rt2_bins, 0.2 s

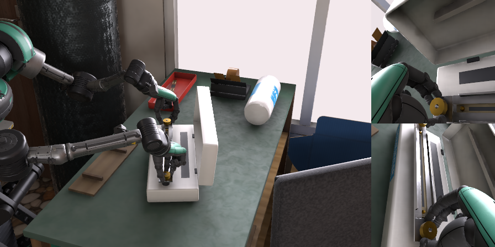R 652 -90 85, 0 0 -100, 30 95 0, 23, tips 15 25 125, 24 64 126, 6 61 126, -10 41 66, -21 39 60. L 601 216 86, -1 -1 -100, -80 -60 1, 23, tips 15 -24 124, 24 -63 126, 7 -60 126, -10 -40 66, -21 -39 59. Base. Camera 854 -1092 847, -12 85 -50, 99 14 -1

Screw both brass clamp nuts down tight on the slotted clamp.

0 128 128 128 126 129 65 242 129 135 126 127 124 127 128 129 127 128 128 126 128 128 127 128 129 128 128 128 66 242 129 118 126 127 133 126 128 130 126 128 128 126 128 128 126 128 128 128
